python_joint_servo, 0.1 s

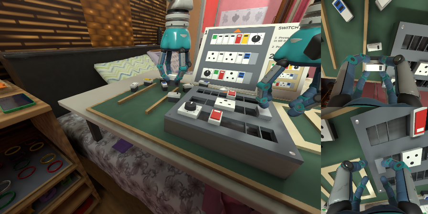R joints 93 54 -87 111 95 -76 62, 425 -165 94, 1 0 -100, 98 22 1, 44, tips 0 -29 123, 29 0 123, 0 29 123, -29 0 123. L joints 107 29 -104 73 -64 70 2, 525 69 105, 0 1 -100, 57 -82 -1, 29, tips 0 22 122, 22 0 122, 0 -21 122, -21 0 122. Torso joints 387. Camera 165 22 203, 84 21 -50, 24 -97 0
right.servo_j([1.624, 0.945, -1.522, 1.943, 1.661, -1.324, 1.087])
right.gripper.move(0.044)
right.move_thumb(0.000, -0.029, 0.123)
right.move_index(0.029, 0.000, 0.123)
right.move_middle(0.000, 0.029, 0.123)
right.move_ring(-0.029, 0.000, 0.123)
left.servo_j([1.873, 0.504, -1.811, 1.270, -1.118, 1.224, 0.041])
left.gripper.move(0.029)
left.move_thumb(0.000, 0.022, 0.122)
left.move_index(0.022, 0.000, 0.122)
left.move_middle(0.000, -0.021, 0.122)
left.move_ring(-0.021, 0.000, 0.122)
torso.move(0.387)

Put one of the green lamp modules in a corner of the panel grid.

right.servo_j([1.579, 1.098, -1.522, 1.925, 1.669, -1.325, 1.117])
right.gripper.move(0.045)
right.move_thumb(0.000, -0.029, 0.124)
left.servo_j([1.925, 0.427, -1.845, 1.281, -1.063, 1.180, 0.551])
left.gripper.move(0.014)
left.move_thumb(0.000, 0.012, 0.118)
left.move_index(0.008, 0.000, 0.116)
left.move_middle(0.000, -0.006, 0.116)
left.move_ring(-0.009, 0.000, 0.116)
